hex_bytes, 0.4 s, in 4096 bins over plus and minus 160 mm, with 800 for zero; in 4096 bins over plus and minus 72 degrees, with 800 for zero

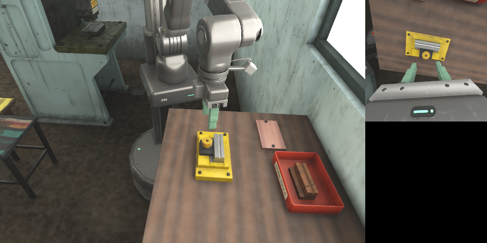R 74 410 503, 1 100 1, 17 0 -98, 50. Camera 568, 0 65 76, 100 0 0

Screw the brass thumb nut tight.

done
